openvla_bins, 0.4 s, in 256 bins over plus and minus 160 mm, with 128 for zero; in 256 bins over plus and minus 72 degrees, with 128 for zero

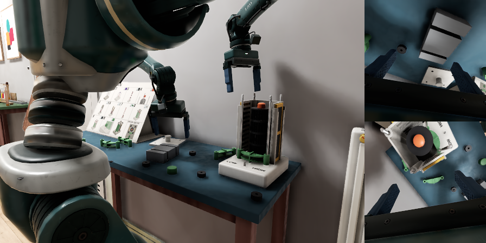R 204 -110 760, 9 100 2, -87 9 -48, 110. L -39 41 838, 10 89 44, -94 -6 34, 108. Base. Camera 285, 0 -98 -18

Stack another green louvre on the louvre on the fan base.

101 190 173 117 129 122 254 64 119 170 116 75 119 251 128 128 128
